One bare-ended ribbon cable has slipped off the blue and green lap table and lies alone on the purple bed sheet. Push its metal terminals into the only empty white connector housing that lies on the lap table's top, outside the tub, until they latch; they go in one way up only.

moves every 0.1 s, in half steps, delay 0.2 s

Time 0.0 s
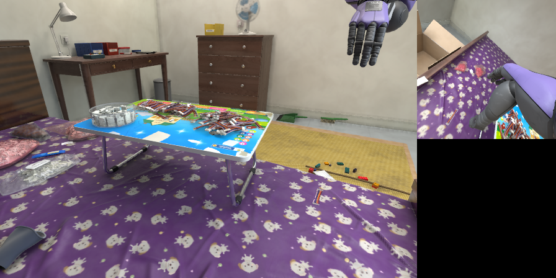C523 R601515406500600500454500411093t515490622i521603619m504605623r487605619l472601598e656487479

hold
Rm500499500
Ri498500500m500485501r500493502l500498501
Ri496500500m500461494r500464501l501481507
Ri495500500m501442477r501442485l504457503
Rm502448466r503438464l509439482
Rm502469470r504460461l509450468
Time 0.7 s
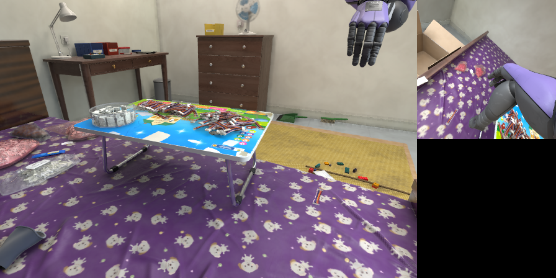C523 R601515406500600500454500411086t515490622i519603619m504579622r487585623l472591603e656487479

Ri499500500m501488483r503483471l507473470
Rm501496493r501495487l503492483
Rl502499495
Rr500499497l501499498 B501500498
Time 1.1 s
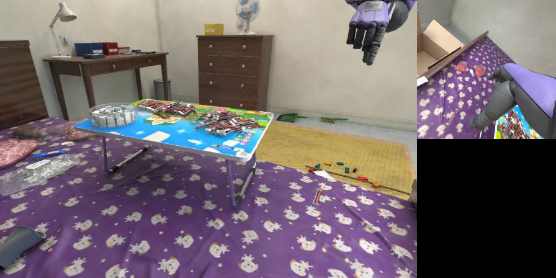C523 R601515406500600500454500411065t515490622i516603619m506537589r491532582l481533575e656487479

Rl501500498 B504500494
B509500487
B515500479
B520501472
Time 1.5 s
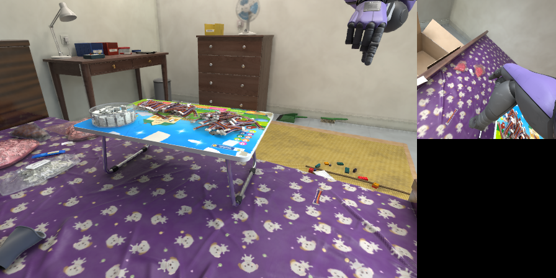C523 R599515406500600500453500412065t515490622i516603619m506536587r491531579l481532571e655487478

B524501465
B529501459
B535503453
B540505447
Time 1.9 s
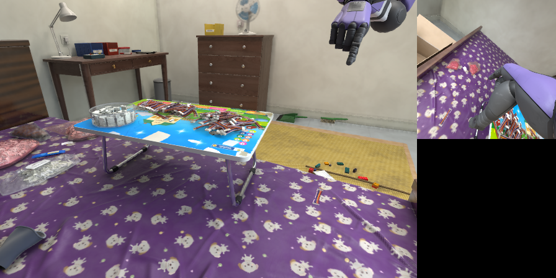C523 R588515407500600500445500416065t515490622i516603619m506536587r491531578l481532571e651487475

B545507442
B549509436
B554513432
B558517428
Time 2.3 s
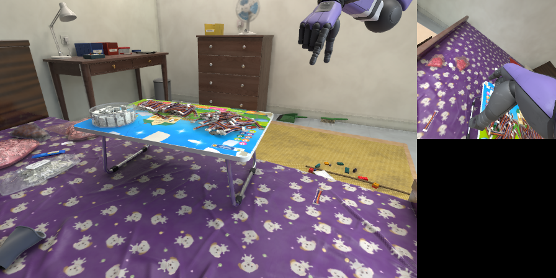C523 R569515408500600500433500426065t515490622i516603619m506536587r491531578l481532571e642487466

B562521424
B564525420
B565530418
B566536416
